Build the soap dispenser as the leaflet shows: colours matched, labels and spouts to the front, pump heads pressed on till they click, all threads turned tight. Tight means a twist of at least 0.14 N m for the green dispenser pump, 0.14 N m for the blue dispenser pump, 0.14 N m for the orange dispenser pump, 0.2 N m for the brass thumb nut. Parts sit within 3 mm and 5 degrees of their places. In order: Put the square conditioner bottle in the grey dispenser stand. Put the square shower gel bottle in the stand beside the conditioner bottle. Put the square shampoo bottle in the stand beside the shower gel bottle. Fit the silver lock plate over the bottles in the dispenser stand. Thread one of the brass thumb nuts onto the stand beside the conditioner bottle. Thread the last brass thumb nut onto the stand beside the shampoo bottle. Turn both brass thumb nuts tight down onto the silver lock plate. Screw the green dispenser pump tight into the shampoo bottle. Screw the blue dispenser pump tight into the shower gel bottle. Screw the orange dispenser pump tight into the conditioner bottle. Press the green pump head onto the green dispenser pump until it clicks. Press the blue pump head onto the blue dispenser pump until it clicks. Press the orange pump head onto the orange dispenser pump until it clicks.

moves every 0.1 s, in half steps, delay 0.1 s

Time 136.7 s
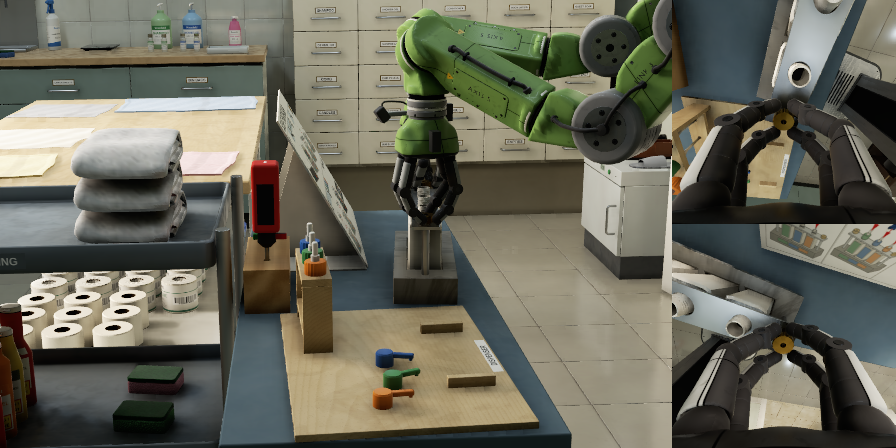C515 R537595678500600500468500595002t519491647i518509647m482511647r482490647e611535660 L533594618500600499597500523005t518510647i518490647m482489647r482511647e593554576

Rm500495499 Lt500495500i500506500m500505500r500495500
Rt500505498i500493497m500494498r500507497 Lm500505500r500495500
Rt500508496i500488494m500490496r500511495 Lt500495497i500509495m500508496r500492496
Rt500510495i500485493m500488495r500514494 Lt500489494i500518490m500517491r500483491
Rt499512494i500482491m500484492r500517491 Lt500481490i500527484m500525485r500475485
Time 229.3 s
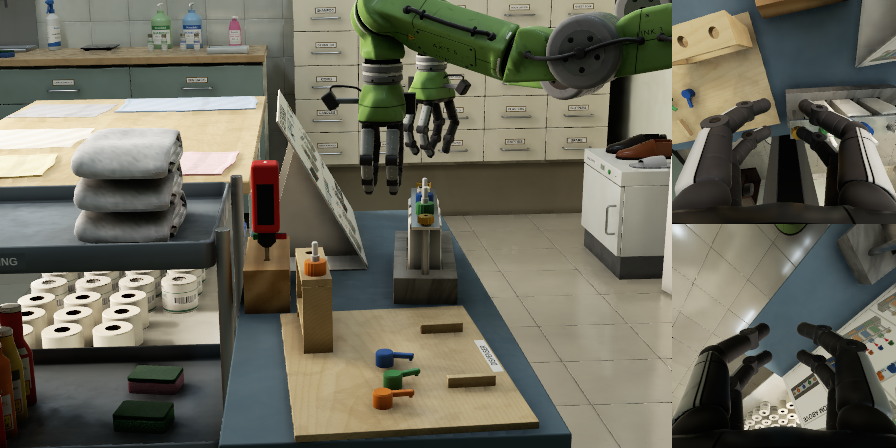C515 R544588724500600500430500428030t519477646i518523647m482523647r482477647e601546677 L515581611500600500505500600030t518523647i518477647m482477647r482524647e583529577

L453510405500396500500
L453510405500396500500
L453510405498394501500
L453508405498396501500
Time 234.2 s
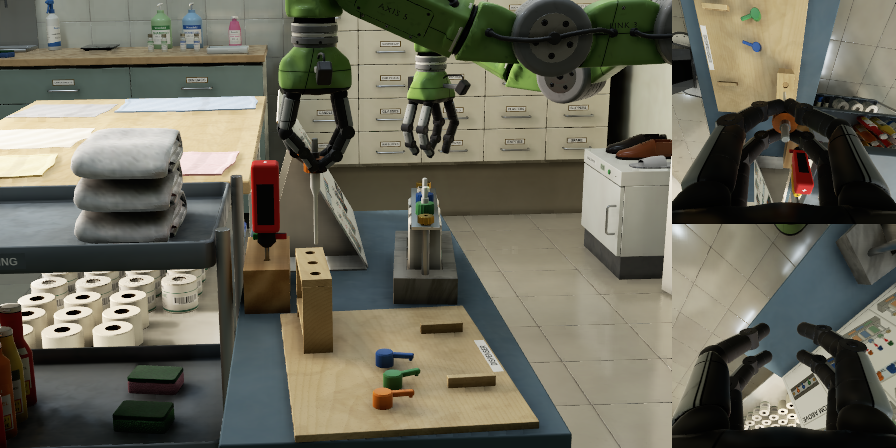C515 R543588724500600500430500428030t519477646i518523647m482523647r482477647e601548677 L493562570499600500402499481000t520506645i518494645m482493645r482508645e567523562

L550496607499420498500
L552500613500416500500
L552502613502414499500
L551502611502412499500
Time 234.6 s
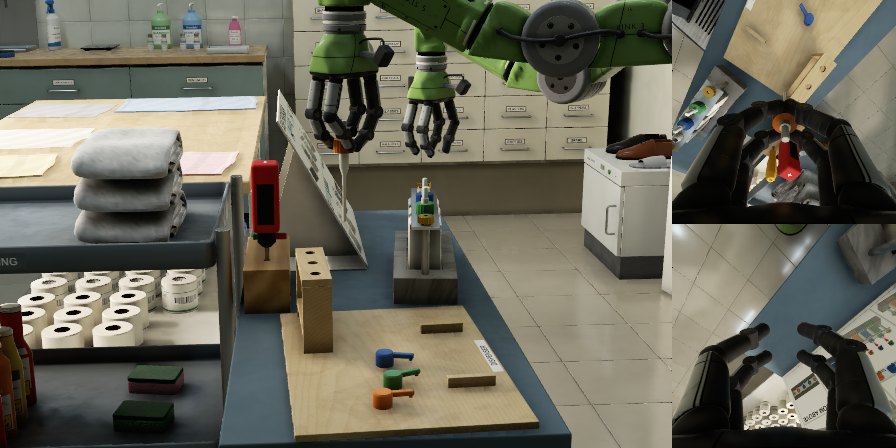C515 R544588724500600500430500428030t519477646i518523647m482523647r482477647e601548677 L503561592499600499428499430000t520506645i518494645m482493645r482508645e572525570

L551502611502412499500
L554502612502414499500
L553500610502414499500
L553500610502414499500
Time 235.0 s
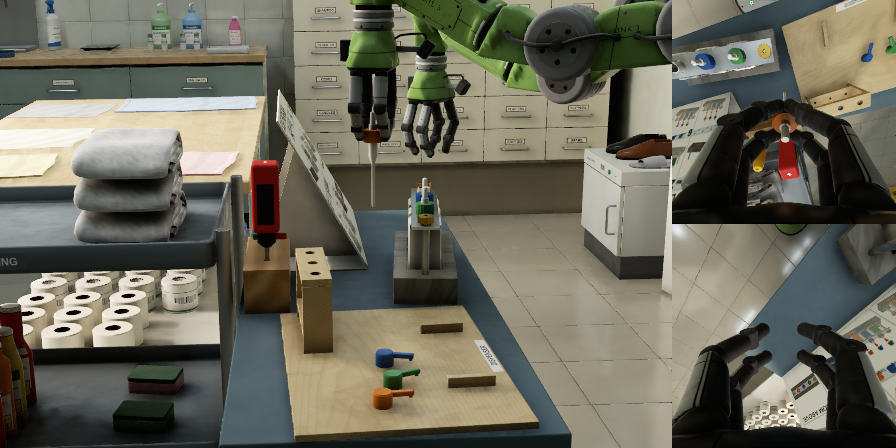C515 R544588724500600500430500428030t519477646i518523647m482523647r482477647e601548677 L514562616499600499484499401000t520506645i518494645m482493645r482508645e576527580

L553500610502414499500
L553502610502414499500
L551502611503414501500
L551500609503414501500
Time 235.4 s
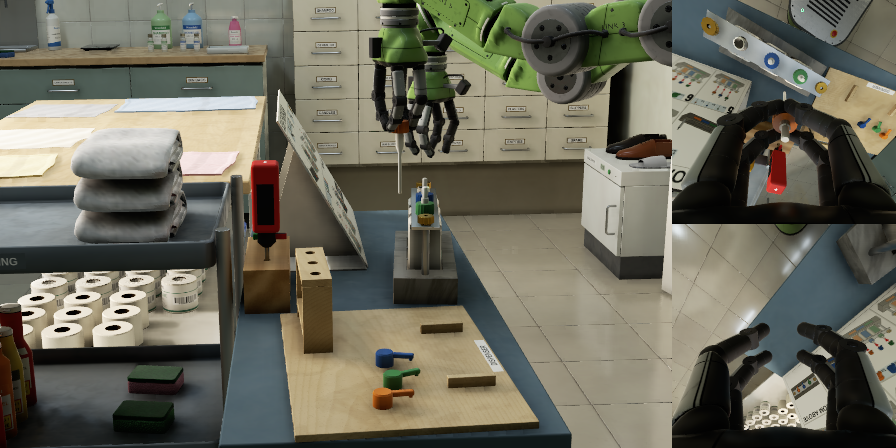C515 R544588724500600500430500428030t519477646i518523647m482523647r482477647e601548677 L525562640500600499545499411000t520506645i518494645m482493645r482508645e578527591

L551498604503418501500
L543498586503430501500
L532498565503448501500
L520498537503468501500
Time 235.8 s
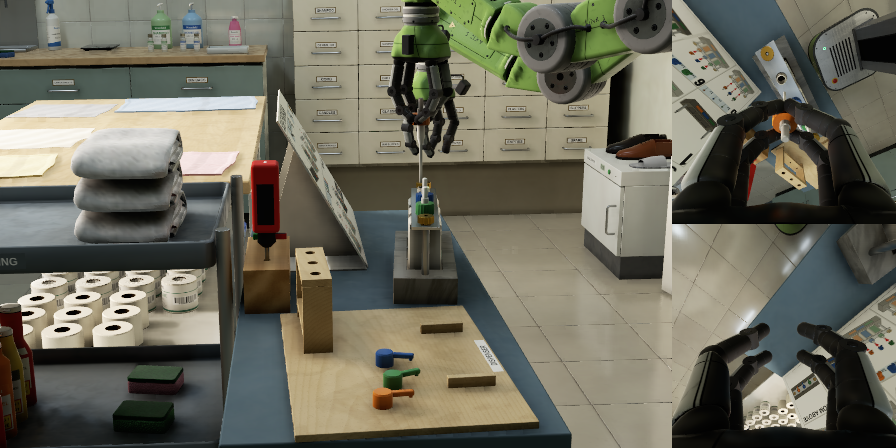C515 R544588724500600500430500428030t519477646i518523647m482523647r482477647e601548677 L534563661500600499585499447000t520506645i518494645m482493645r482508645e579527604

L510498513
hold
L500496496502500499500
L501498497502500499500
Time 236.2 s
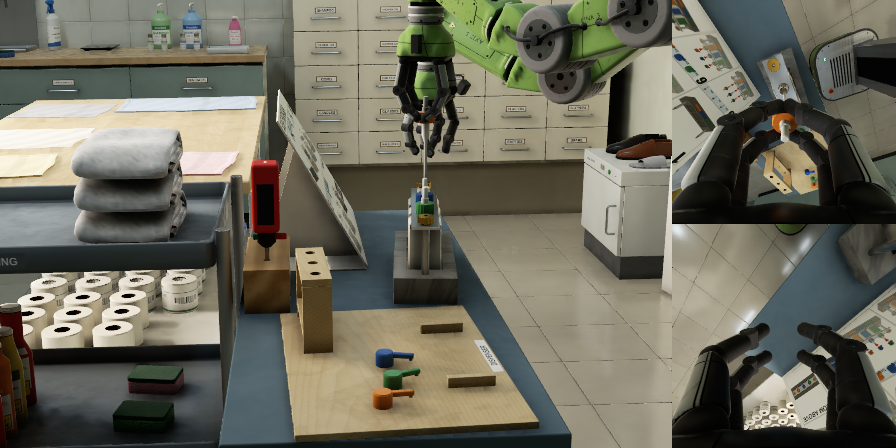C515 R544588724500600500430500428030t519477646i518523647m482523647r482477647e601548677 L536563664500600499590500456000t520506645i518494645m482493645r482508645e580528608

hold
hold
hold
hold
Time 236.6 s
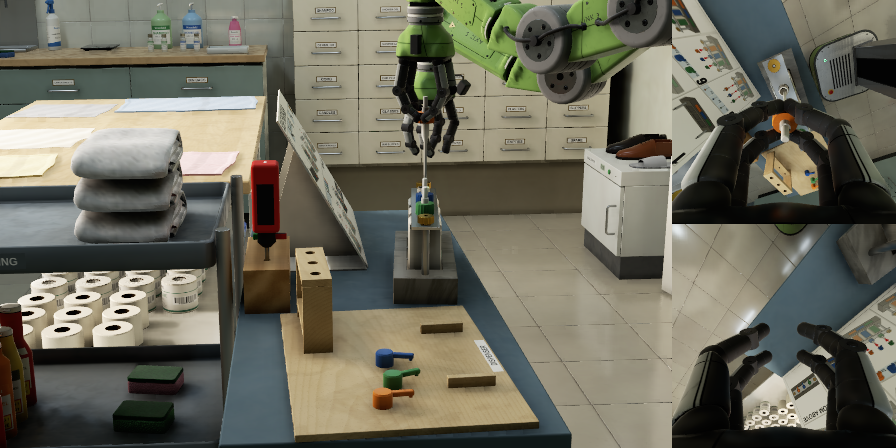C515 R544588724500600500430500428030t519477646i518523647m482523647r482477647e601548677 L536563665500600500590500456000t520506645i518494645m482493645r482508645e580528608

hold
hold
hold
L502496495
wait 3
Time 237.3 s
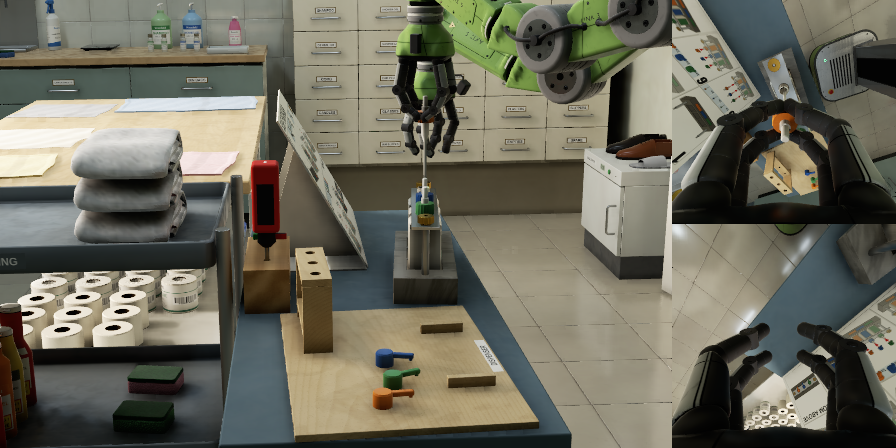C515 R544588724500600500430500428030t519477646i518523647m482523647r482477647e601548677 L535563664500600500590500456000t520506645i518494645m482493645r482508645e580528607

L500516496
L499534494e500518496
L500546496e502520490
L501550497e506524493
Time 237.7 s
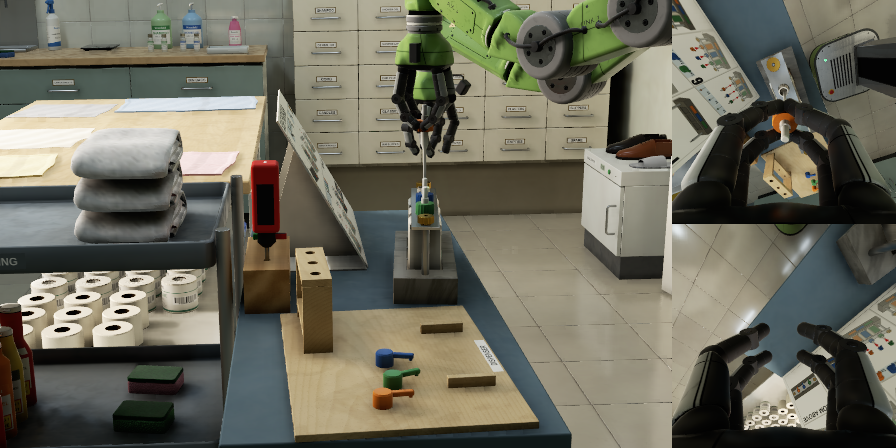C515 R544588724500600500430500428030t519477646i518523647m482523647r482477647e601548677 L535567664500600500590499456000t520506645i518494645m482493645r482508645e580530607

L501562497
L502568499
L502564499
L504556498
